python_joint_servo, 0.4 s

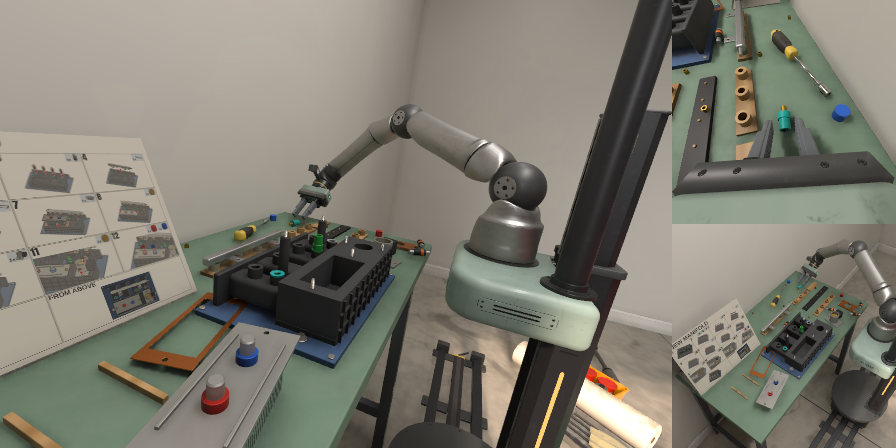R joints 32 64 8 66 43 75 -129, 653 -127 39, 13 78 -62, 99 -16 0, 30. Torso joints 545. Base. Camera 136 852 311, 35 -90 -26, -91 -39 12
arm.servo_j([0.551, 1.118, 0.145, 1.156, 0.752, 1.304, -2.249])
arm.gripper.move(0.030)
torso.move(0.545)
base.move(0.000, 0.000, 0.000)

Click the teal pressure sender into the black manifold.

arm.servo_j([0.541, 1.149, 0.153, 1.162, 0.755, 1.267, -2.265])
